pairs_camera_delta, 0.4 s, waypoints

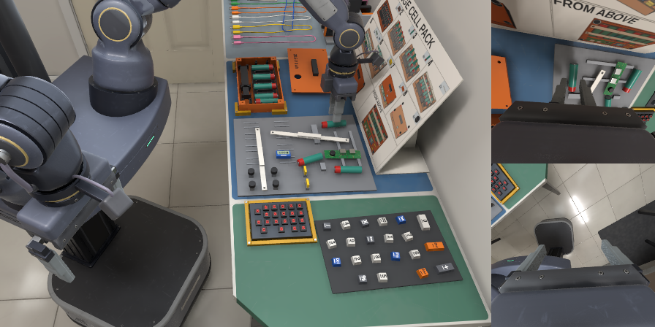R -213 102 561, -1 63 77, -40 71 -58, 110. L 233 -130 1049, 1 75 67, 12 66 -74, 25. Base. Camera 777, 1 -63 -77

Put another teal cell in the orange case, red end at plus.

R: position x=+0 y=+0 z=+0 | L: position x=+1 y=+18 z=+17 rotation rx=+0.0 ry=-0.4 rz=-0.2 | base forward=+0 left=+0 turn_left=+0.0
